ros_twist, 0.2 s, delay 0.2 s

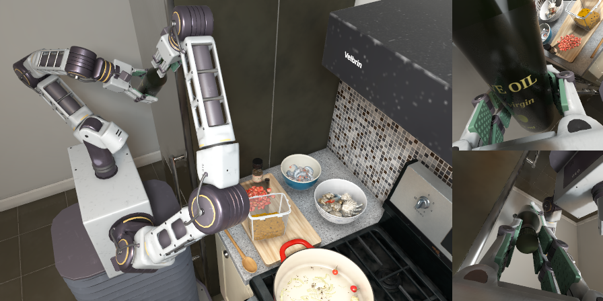R 259 15 668, -16 66 -73, -96 -26 -3, 30. L 231 154 514, 78 1 -62, -44 -70 -56, 60. Camera 49 -896 1192, 28 68 -68, 91 -41 -3

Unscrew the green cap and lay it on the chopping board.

right_twist: {linear: {x: 0.000, y: 0.004, z: 0.000}, angular: {x: 0.18, y: -0.72, z: 0.78}}
right_gripper: {position: 0.020}
left_twist: {linear: {x: -0.002, y: 0.001, z: 0.000}, angular: {x: 0.00, y: 0.00, z: 0.00}}
left_gripper: {position: 0.051}
